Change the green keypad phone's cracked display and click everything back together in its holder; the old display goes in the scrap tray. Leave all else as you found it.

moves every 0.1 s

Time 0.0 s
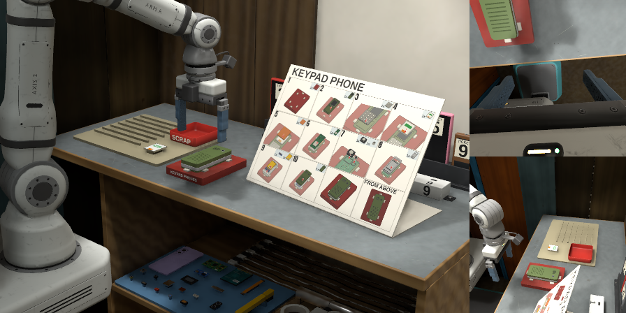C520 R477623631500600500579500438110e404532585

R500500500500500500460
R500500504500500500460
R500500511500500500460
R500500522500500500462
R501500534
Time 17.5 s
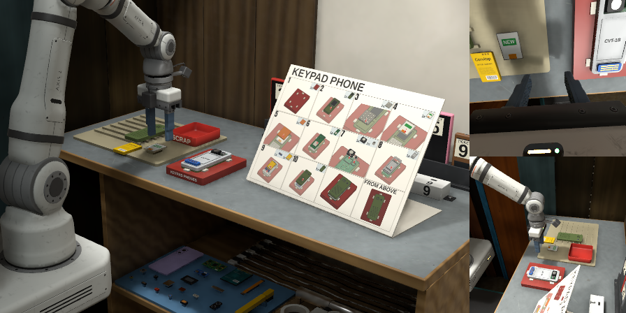C520 R450641677500600501578500438052e411536607

R540500464
R536500468
R531500473
R522500480
R514500487
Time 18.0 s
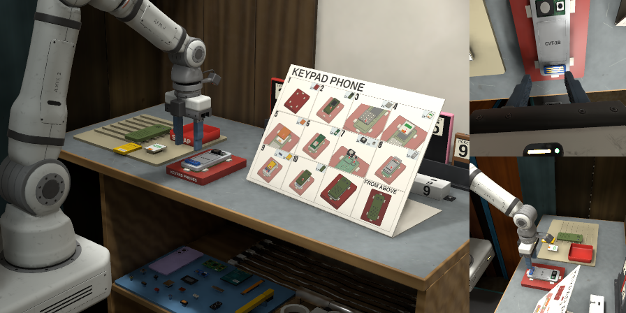C520 R468641661500600500578500438052e415535602

R507500494
R503500499500499500500
hold
hold
R499508500
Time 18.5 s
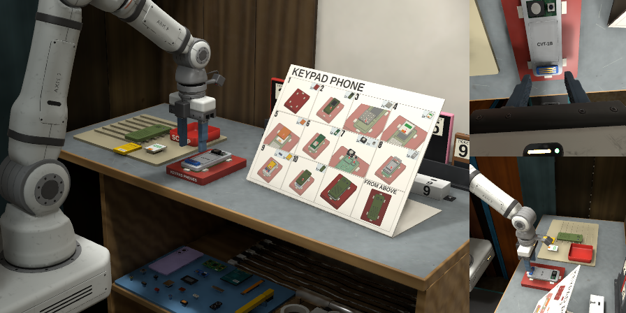C520 R470641660500600500579500439052e416535601

R499516500
R499518500
R499515500
R499511500
R500507500
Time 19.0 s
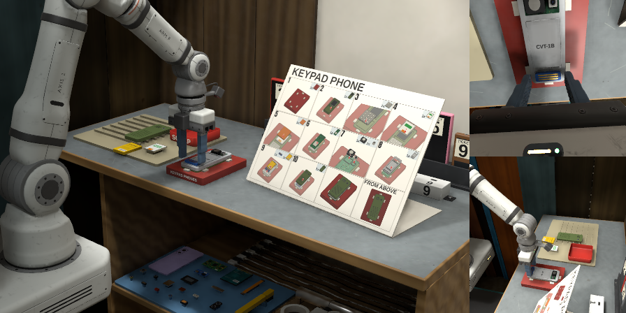C520 R469649660500600500579500439052e418537604

R500504500
hold
hold
R500500500500500500481
hold
hold
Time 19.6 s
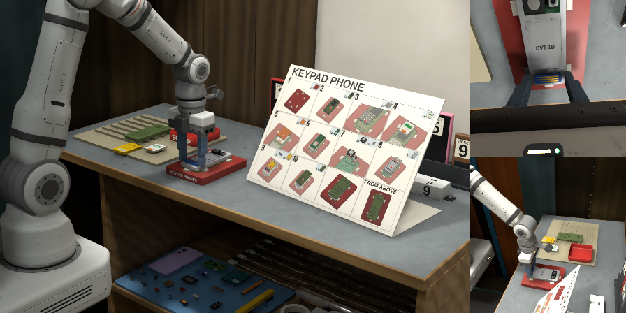C520 R469650660500600500579500439048e419537605

hold
hold
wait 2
R500498500
R500497500
R500496500
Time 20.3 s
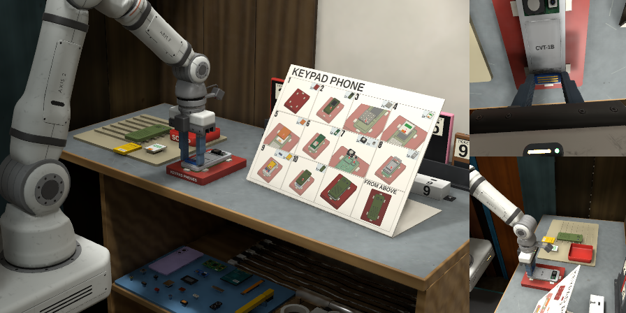C520 R470650660500600500579500439041e419537605

R500496500
R500496500
R500496500
R500495500
R500493500
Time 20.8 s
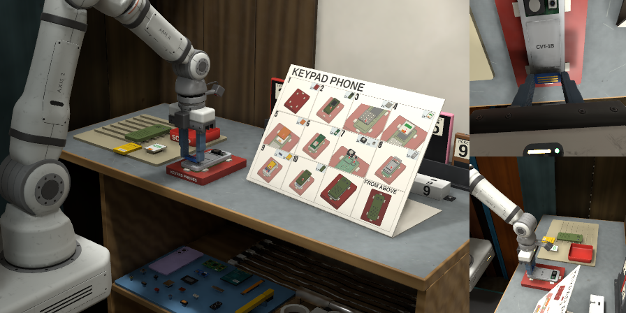C520 R470647660500600500579500439041e418536604

R500490500
R500489500
R500493500
hold
R500500500
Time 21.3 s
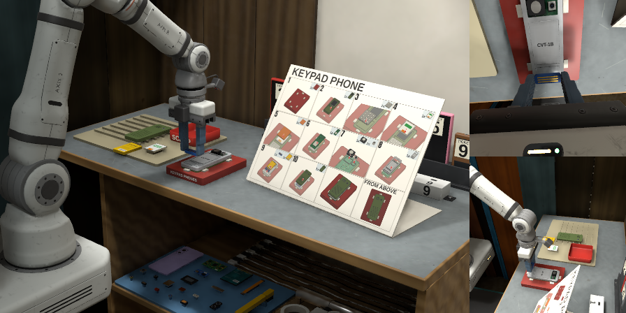C520 R470644660500600500579500439041e417536602

hold
R499500500
R496500503
R491500508
R483500514
R477500518
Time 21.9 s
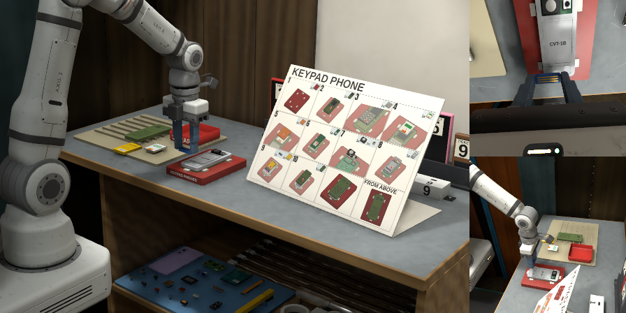C520 R464644664500600500579500439041e415536603

R470500524
R465500529
R463504531500501500500
R464508529501501500500
R471514522
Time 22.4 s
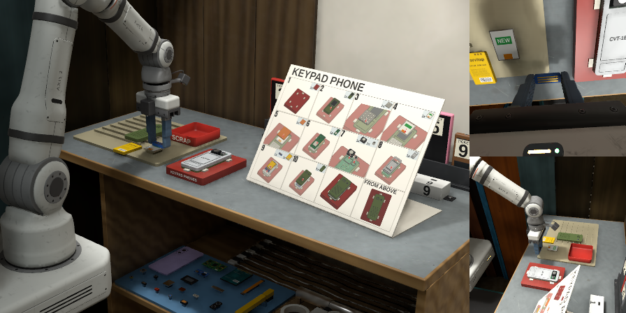C520 R448645677501600500578499438041e411537609

R480518515
R490518508
R496514503
R499508500
R500502500
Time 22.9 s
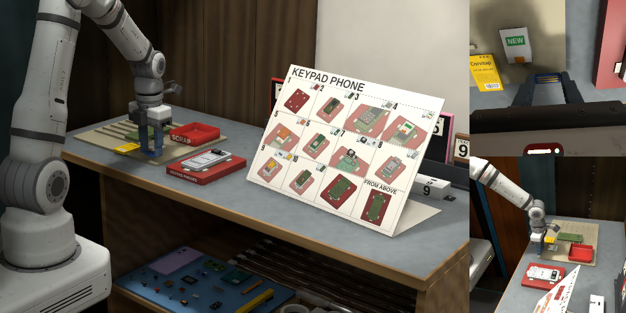C520 R442653682500600501578500438041e412538615

hold
hold
R500503500
R500507500
R500508500
R500505500
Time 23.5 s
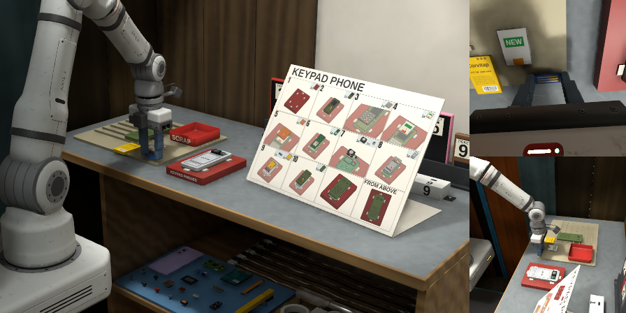C520 R442655682500600501578500438041e412539616

R500503500
R500502500500501500510
R500501500500501500509
hold
hold
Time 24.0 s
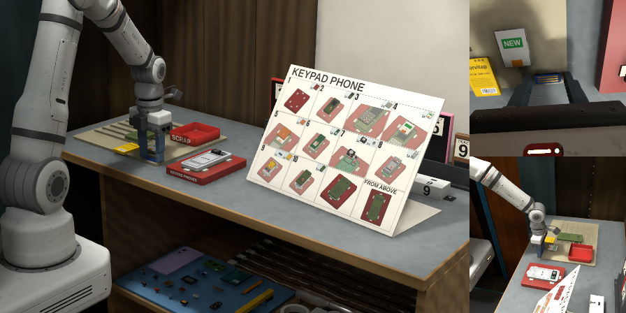C520 R442656682500600501578500437050e413539617

hold
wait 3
R500493500
R501486499
R507477497
R515473495499499500518
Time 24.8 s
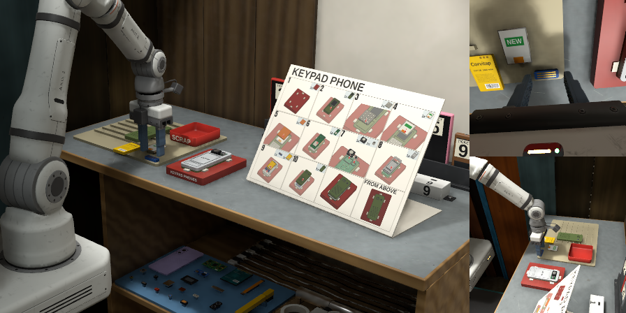C520 R443651681500600501578500437050e412538613

R530476491
R542484486
R549492483
R549497483
R545500485
